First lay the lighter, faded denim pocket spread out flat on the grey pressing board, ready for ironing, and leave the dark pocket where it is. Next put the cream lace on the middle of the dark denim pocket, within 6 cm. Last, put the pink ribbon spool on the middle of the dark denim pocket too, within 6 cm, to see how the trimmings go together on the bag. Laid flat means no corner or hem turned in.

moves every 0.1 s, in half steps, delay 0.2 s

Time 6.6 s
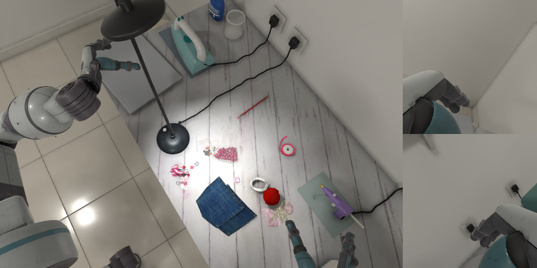C569 R578678254522538590597497477119t521486652i530630654m506630655e535756150 L437682389561552560573495432119t521513652i530370654m506370654e329714326

hold
R500502500 L500498500e508510499
L500492500e525530497
Re488494490 L498484501e537542495
Re484492487 L500480500e543538495
R500504500e479490482 L499474498e545532494
Re473486478 L499468498e548526493
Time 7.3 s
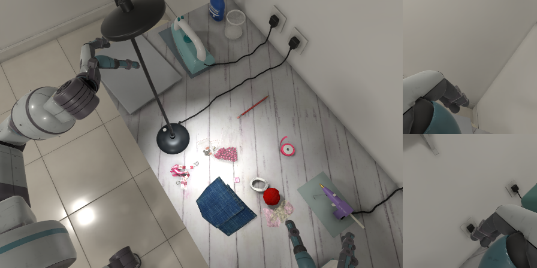C569 R577678254522538590597497477119t521486652i530630654m506630655e533755149 L437679389561552560573495431119t521513652i530370654m506370654e333719326

Re470482477 L500464500e550520492
Re469480475 L500464500e554516491
Re469480475 L500462500e556512490
Re470478477 L500460500e558510489
R500500500e470478477 L500462500e560508488
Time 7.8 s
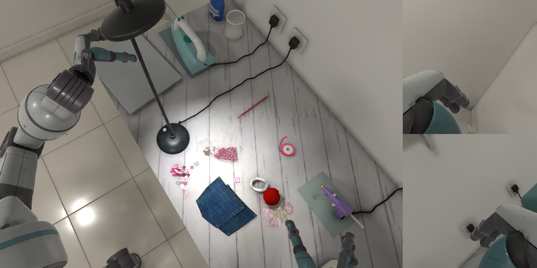C569 R577678254522538590597497477119t521486652i530630654m506630655e527751143 L437670389561552560572495431119t521513652i530370654m506370654e347725324

Re473478478 L501466502e559506487
Re476480481 L501468502e561506486
R500500500e479482484 L500472500e563510485
Re483486489 L500478500e563512485
R500498500e488490492 L500486500500498500500e563516485
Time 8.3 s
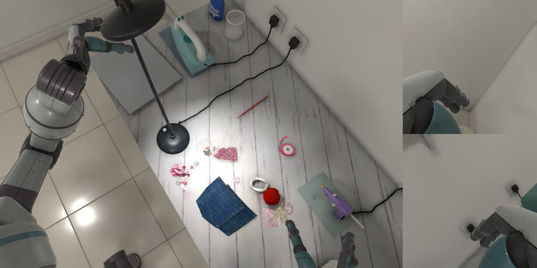C569 R578678254522538590597497477119t521486652i530630654m506630655e519745137 L437659389561552560572495431119t521513652i530370654m506370654e363727322

Re494494496 Le565520485
Le551518488
L503500501500500500500
hold
hold
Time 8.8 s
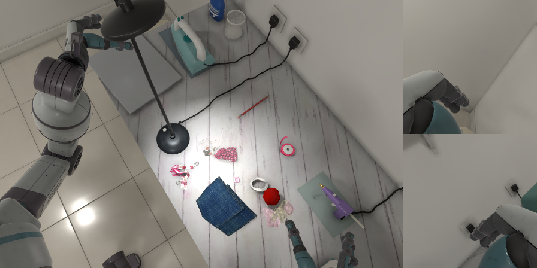C569 R578678254522538590597497477119t521486652i530630654m506630655e516743136 L437657389561552560573495432119t521513652i530370654m506370654e379732318

hold
hold
Li498500500m500515500
Li495500500m500548488
Li493500499m502569459
Li494500499m503556442
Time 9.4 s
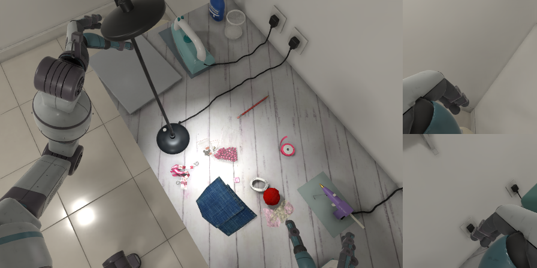C569 R578678254522538590597497477119t521486652i530630654m506630655e517743136 L437657389561552560573495432118t521514652i529370654m506379655e380732318

Lm503527453
hold
Lm500501493
hold
hold
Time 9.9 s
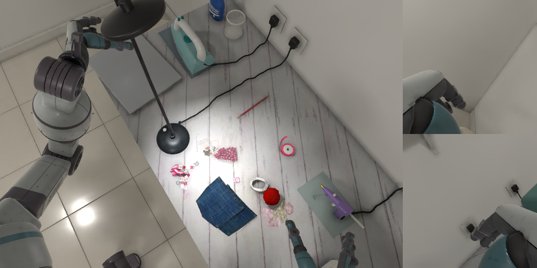C569 R578678254522538590597497477119t521486652i530630654m506630655e517743136 L437657389561552560573495432085t521514652i522371653m509446594e380732318

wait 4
L497500491496506501500t500499500i499508502
L495502481493512505500t500495501i500512502
L493504469488520507500t500492501i500514501
L492506460485526510500t500490501i500512500e462480512
L493504458485528510500t500490500i500510500e395452522
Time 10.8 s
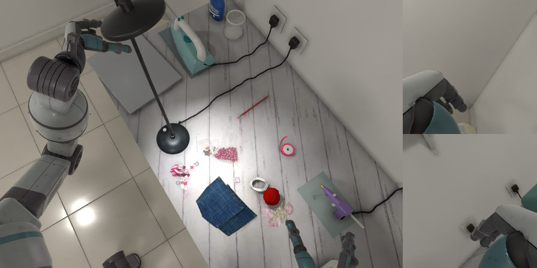C569 R578678254522538590597497477119t521486652i530630654m506630655e517743136 L437657386563555555568494427077t522511653i522381655m508446593e380732318

L493504458484526508500t500490500i500510500e370436525
L496504455484526508500t500490500i500511500e388436520
L503504450483530511500t500489500i500511500e412442516
L508504446481532511500t500489500i500511500e431448515
L509506443480532510500t500488500i501511500e440450512
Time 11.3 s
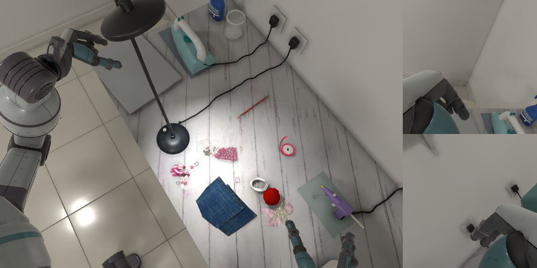C569 R577678254522538590597497477119t521486652i530630654m506630655e516743135 L436660373568567530550487414052t522495653i522398654m508446593e357720322

L512506440482532509500t500489500i501511500e444448510
L514506439482534509500t500489500i501509500e443444508
L518506438482534509500t500490500i500504500e446442509
L521508437482532509500t500490500i500503500e450440508
L525510435481532507500t500501500e456438508
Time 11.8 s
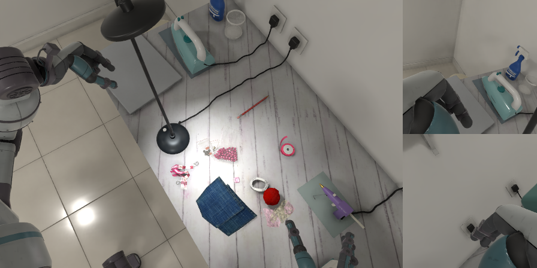C569 R577678254522538590597497477119t521486652i530630654m506630655e516743136 L438662355566576498524476406027t522478653i523414654m508446593e340706325

L527512435481534507500t500494499i501510499m500500498e472450510
L529514434481534507500t500499500i500501500m500500501
L534516432483534506500t500496500m500500501
L541520432483534506500t500497500i500500499m500500501
L545524432485536506500t500490498i501509498m500500497
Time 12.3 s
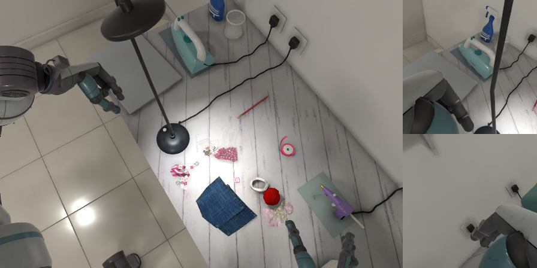C569 R577678254522538590597497477119t521486652i530630654m506630655e517743136 L445665336554577467498462408017t522470653i523419654m508446592e331693327

L554530433489536504500t500499500i500498500m500499500
L564540438492534501500t500497500i500500501m500500499
L573548443495532498500t500504501i499493502m500500502
L578556452498530494500
L579562460504526492500
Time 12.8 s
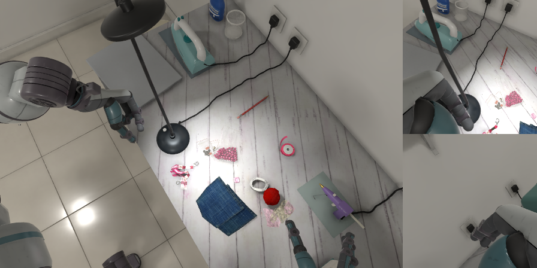C569 R578678254522538590597497477119t521486652i530630654m506630655e517743136 L459674317536575444472452417013t522466653i523419654m509446592e333683334

L579566466508522488500
L571564472510518486500e515434524
L556554479508512486500e513456519
L544546486508508486500e524514508
L544546486508506486500e535570502
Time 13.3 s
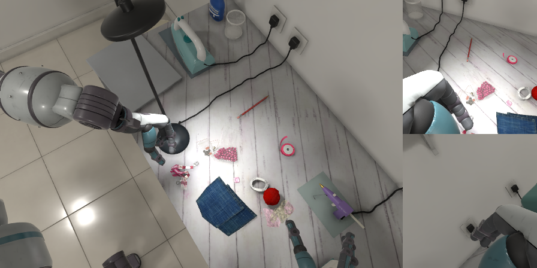C569 R578678254522538590597497477119t521486652i530630654m506630655e517743136 L478691307528576441451459423017t522468653i523416655m509446593e337662342

L554562480512508485500e545610496
L565574474516510481500
L567580469518508480500
L563582468520508480500
L561584469521508477500
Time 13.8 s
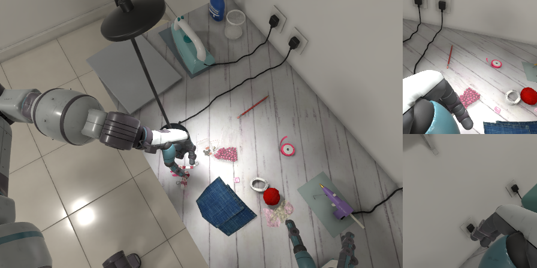C569 R578678254522538590597497477119t521486652i530630654m506630655e517743136 L493707302534578446439474425017t522468653i523416655m509446593e347681342

L558580472519506478500
L545564477515504484500e519590448
L530544484510502488500e509566456
L514524493506500493500e502534476
L503508497503500497500
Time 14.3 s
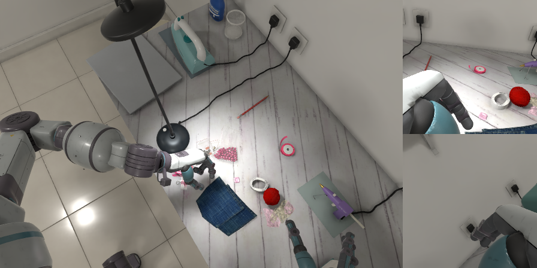C569 R578678254522538590597497477119t521486652i530630654m506630655e517743136 L508726295544579456432497427017t522468653i523416655m509446593e357709331

hold
Lt500498500i500502500
Lt500497500i500504499m500500499
Lt500493499i501507498m500500497
Lt499500500i500501500m500499500
Lt500501501m500500501
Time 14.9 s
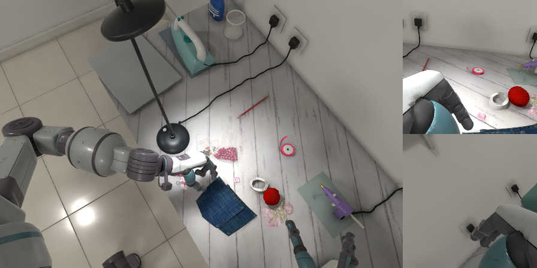C569 R578678254522538590597497477119t521486652i530630654m506630655e516743136 L509728294545579458432500427015t522467653i523418655m509446593e357713328

Lt500502501
hold
L500502500i500499500
L503506497504500505500
L504512494509500512500
L508518488515500518500t500501500i500499500
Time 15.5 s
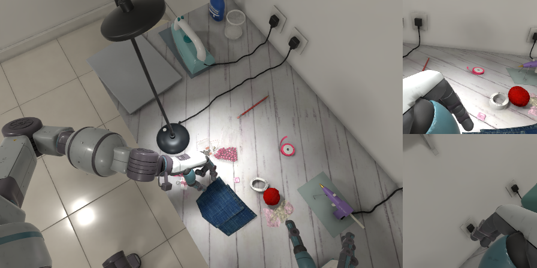C569 R578678254522538590597497477119t521486652i530630654m506630655e516743136 L509728294545579458432500427013t521466654i523418655m509446593e357713328

L511526483522500524500
L512530481523500528500t500502500i499498500
L513530482523500528500t500501500i499499500
L510528486519500523500t500502500i499499500
L507528489513500519500i500499500
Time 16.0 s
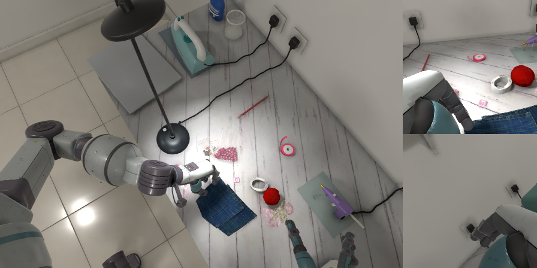C569 R577678254522538590597497477119t521486652i530630654m506630655e516743136 L511735291528592473432499427015t521467654i523417655m509446593e372719328

L502528495508500510500
L501526497e499502498
L500520500
L500514500
L500514500
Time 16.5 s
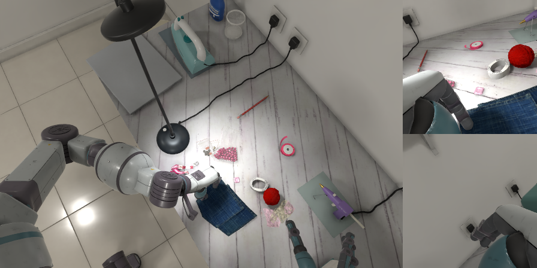C569 R578678254522538590597497477119t521486652i530630654m506630655e516743136 L511743290518597481432498427017t521469654i523416655m509446593e382723327

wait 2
Lt500496500i500503500
Lt500494500i500505500
hold
Lt500494500i501505500
Lt500493499i501505500
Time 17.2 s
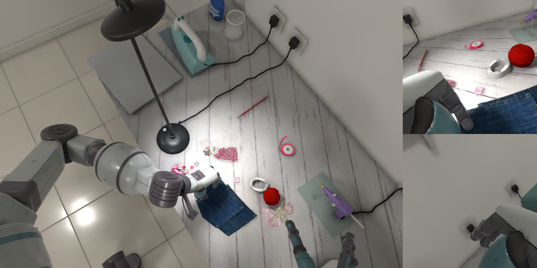C569 R577677254522538590597497477119t521486652i530630654m506630655e516743136 L511743290518597481432498427016t522468654i523418655m509446593e382723327

Lt499492499i500505500
Li500505500
Li500505500
Lt500492499i501505500
Li501506500
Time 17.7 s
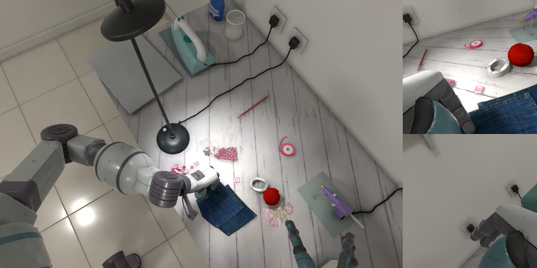C569 R577677253522538590597497477119t521486652i530630654m506630655e516743136 L511743290517597480432497427009t522465654i524425655m509446593e382723327

Li501506500
Lt499493500i500506500
Lt499492499i501506499
Lt499491499i501506499
Lt499490499
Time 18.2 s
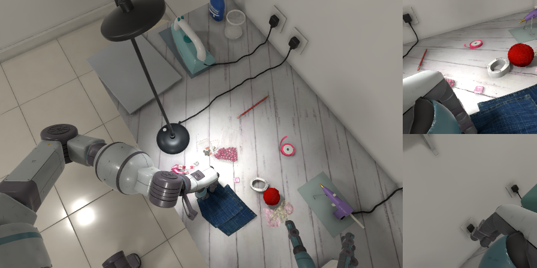C569 R577677253522538590597497477119t521486652i530630654m506630655e516743136 L511743289517597480432497427002t522462654i525433655m509446593e382723327

Lt499490499
Lt499489499
Lt499487498
Lt499491498i500501500
Lt500481494i501510496m500500498
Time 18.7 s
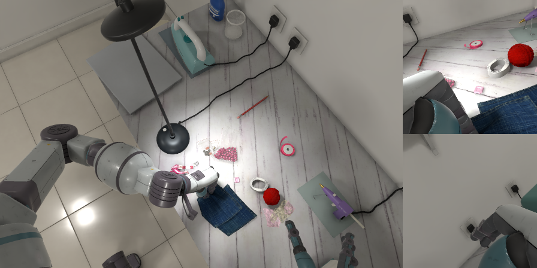C569 R577677253522538590597497477119t521486652i530630654m506630655e516743136 L511742289517596480432497427000t522459655i526439654m509446593e382723327

Lt502472490i504520491m500501496
Lt502466487i505527487
Lm500500496
Lm500500496
Lm500500496
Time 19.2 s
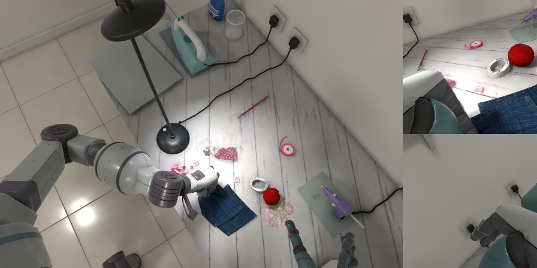C569 R577677253522538590597497477119t521486652i530630654m506630655e516743136 L511742290517597480432497427000t522456655i525437654m509446590e382723327

Lt502467487m500500496
Lm500500496
L503508501m500500496
L503498501m500500496
L498476505498500494500m500499497
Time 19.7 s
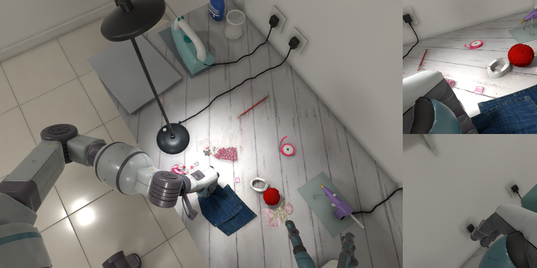C569 R577677253522538590597497477119t521486652i530630654m506630655e516743136 L511742290517597481432497427000t522456655i526437655m509446583e382723327

L488450513493500488500t502470489i504525489
L479440518489500483500t501477492i503518493m500498498
L475446520487502483500t500481494i502514495e440460522
L482462515491500486500t500478493i501516494e451466518
L494484507495500493500t500476492i499518492e475484507
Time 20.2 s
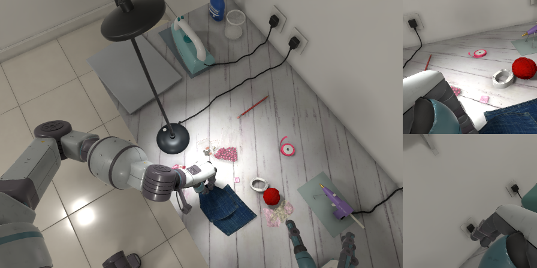C569 R578677254522538590597497477119t521486652i530630654m506630655e516743136 L509734292525594476432499427000t523457655i527438655m509445579e376719329

Lt502473491i502521491
Lt501480494i500515494
Lt501482494i498514494
hold
hold
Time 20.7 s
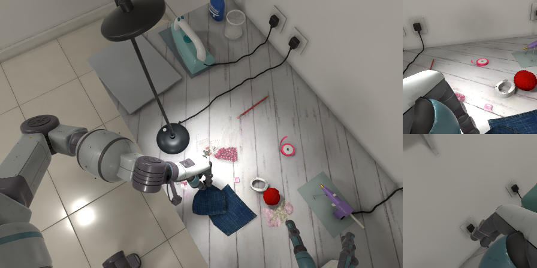C569 R578678254522538590597497477119t521486652i530630654m506630655e516743136 L507729293530591472432500427000t519455655i527437655m509444578e370715331

L500500500
Lm500500501
L493494505497502499500
L483482511497506497500
L467466521493510494500
L451452533490514489500
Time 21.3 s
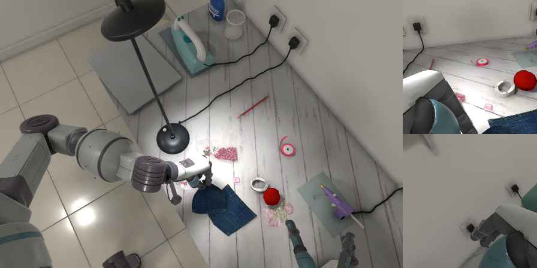C569 R578678254522538590597497477119t521486652i530630654m506630655e516743136 L507728294530591471431500427000t518454654i525436655m509444579e369714332

L445448535489516487500t505479494i504519493
L454462526492512490500t505476492i504522491
L468476516493508494500t504474491i502524490
L473484514493508494500
L471484515495508493500t507483495i501516494m500500499
